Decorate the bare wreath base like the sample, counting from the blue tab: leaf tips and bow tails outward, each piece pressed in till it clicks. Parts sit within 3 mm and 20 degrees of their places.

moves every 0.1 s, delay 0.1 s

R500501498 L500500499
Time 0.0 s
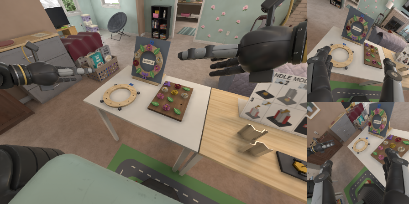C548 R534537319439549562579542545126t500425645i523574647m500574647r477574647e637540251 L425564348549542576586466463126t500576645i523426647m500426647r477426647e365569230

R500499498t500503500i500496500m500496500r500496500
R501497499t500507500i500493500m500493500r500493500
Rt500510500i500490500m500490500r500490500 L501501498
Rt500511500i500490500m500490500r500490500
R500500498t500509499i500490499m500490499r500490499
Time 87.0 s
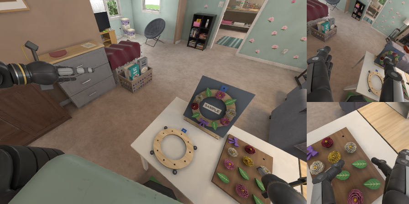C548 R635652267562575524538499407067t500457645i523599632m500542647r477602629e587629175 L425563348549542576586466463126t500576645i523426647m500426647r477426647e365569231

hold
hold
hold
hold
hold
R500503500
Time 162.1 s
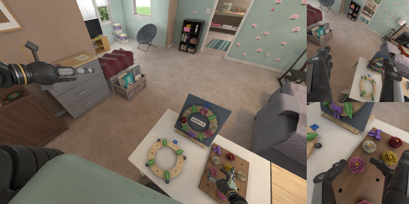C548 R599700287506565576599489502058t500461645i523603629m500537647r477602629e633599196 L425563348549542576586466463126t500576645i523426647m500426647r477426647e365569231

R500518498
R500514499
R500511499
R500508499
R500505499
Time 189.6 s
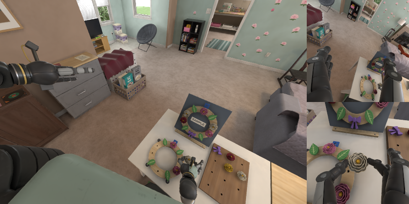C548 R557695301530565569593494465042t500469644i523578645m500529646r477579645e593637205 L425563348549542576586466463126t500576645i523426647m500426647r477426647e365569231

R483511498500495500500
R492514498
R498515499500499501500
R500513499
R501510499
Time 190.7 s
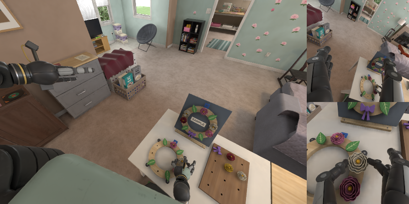C548 R549703300525566571596494471042t500469644i523578645m500529646r477578645e589638206 L425563348549542576586466463126t500576645i523426647m500426647r477426647e365568231

R501505502
R500507502
R500508502
R500507501
R501506500
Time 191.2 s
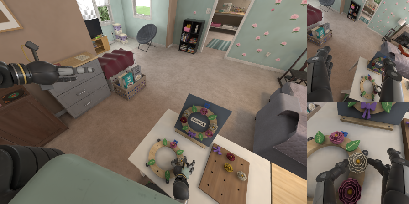C548 R549706301525566571596494471042t500469644i523578645m500529646r477578645e588639206 L425563348549542576586466463126t500576645i523426647m500426647r477426647e365568231

R501507499e501500503
R501506498
R501504499
hold
hold
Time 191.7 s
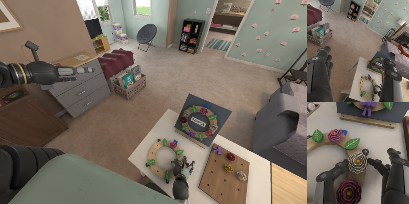C548 R549708301525566571596494471042t500469644i523578645m500529646r477578645e588639207 L425563348549542576586466463126t500576645i523426647m500426647r477426647e365568231

hold
R500506499
R501512499
R501514499
R501515499
R501517498
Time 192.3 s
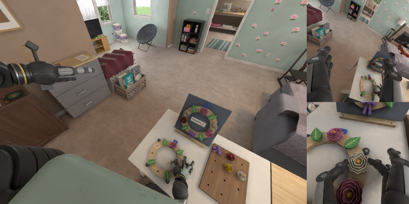C548 R549710302525565571596494471042t500470644i523578645m500529646r477578645e587639207 L425563348549542576586466463126t500576645i523426647m500426647r477426647e365568231

hold
R500507496
R501501496
R501497496
R501494498e504498501
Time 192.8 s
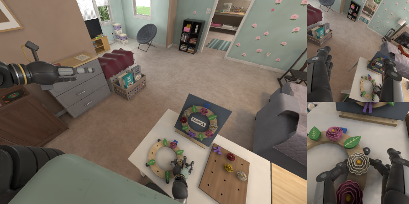C548 R549712302526565571596494471039t500471643i523578645m500529646r477578645e587639207 L425563348549542576586466463126t500576645i523426647m500426647r477426647e365569231

R500493499e504498502
R500495499
hold
hold
hold
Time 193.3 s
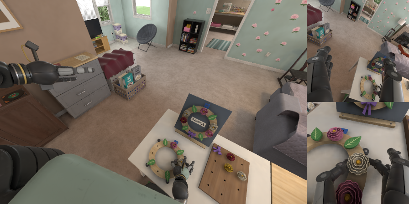C548 R549710301526566571596493471040t500471643i523578645m500529646r477578645e587639207 L425563348549542576586466463126t500576645i523426647m500426647r477426647e365568231

R500501499t500530489i500499500m500454477
R500504499t500515496m500476493
R501506499t500500499i500501500m500499500
R501506499t500499500i500501500m500501500
R500504499
R500502499
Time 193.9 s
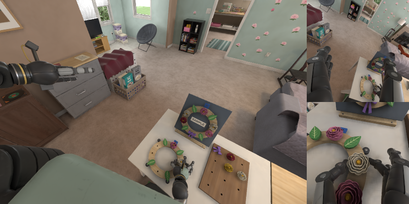C548 R549711301526566571596494471044t500469644i523579645m500531647r477578645e587639208 L425563348549542576586466463126t500576645i523426647m500426647r477426647e365568231

Rt500499500m500500499
Rt500495500i500503499m500504500r500503499
Rt500492501i500513493m500506500r500512493
Ri500516490m500506500r500516491
Rt500496501i500516489m500503500r500516490
Ri500512491r500513491
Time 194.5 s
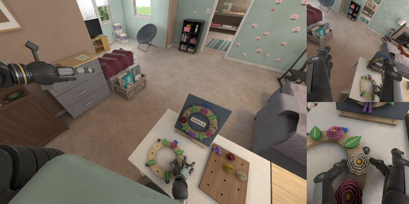C548 R549712301525566571596494471055t500463644i523589640m500536646r477588640e587639207 L425563348549542576586466463126t500576645i523426647m500426647r477426647e365568231

R501495499t500499500i500509493r500509493
R501488499
R501480500t500499500
R502474500r500501499e507498500
R506472498e510497499
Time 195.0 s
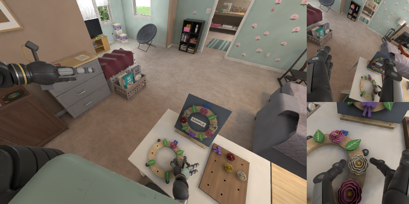C548 R549706301525566571596494471058t500461645i523602630m500537646r477602630e588639207 L425563348549542576586466463126t500576645i523426647m500426647r477426647e365568231

R511475497e512495497
R523484494501501499500e519491493
R535494491e528485490
R545499489502502500500e537479487
R552501488e541474486
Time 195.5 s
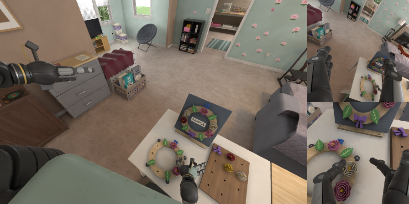C548 R559695299527565571595493470059t500461645i523602630m500537646r477602630e598634204 L425563348549542576586466463126t500576645i523426647m500426647r477426647e365568231

R554502487501502500500e541470486
R554502486501502500500e538468487
R554501487e536466488
R554501487501501499500e533465489
R554501487501502499500e529464491
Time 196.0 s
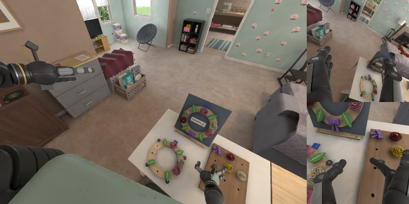C548 R587695293529564571594494467059t500461645i523602630m500537646r477602630e618618197 L425563348549542576586466463126t500576645i523426647m500426647r477426647e365568231

R554501487501502500500e526465492
R554502487501501500500e523466492
R553502486501501500500e519468493
R554501486501502499500e516470495
R553501487501502499500e514472496
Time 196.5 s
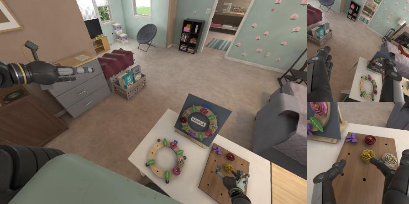C548 R613695287531562572593494465059t500461645i523602630m500537646r477602630e631600193 L425563348549542576586466463126t500576645i523426647m500426647r477426647e365568231

R549501488501502500500
R543501489
R531503492501501500500
R519505495
R508508497
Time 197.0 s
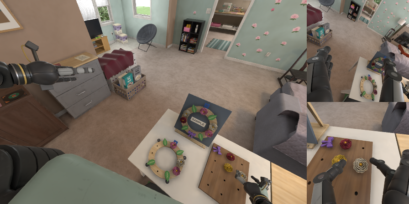C548 R640696281534560572592494462059t500461645i523602630m500537646r477602630e636590191 L425563348549542576586466463126t500576645i523426647m500426647r477426647e365569231

R502510499
R500510500
R500508500
R500505500
R499503499
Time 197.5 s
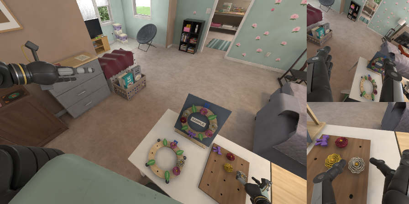C548 R643700280534560572592494461059t500461645i523602630m500537646r477602630e635593192 L425563348549542576586466463126t500576645i523426647m500426647r477426647e365569231

R500502499
hold
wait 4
R499501500
hold
hold
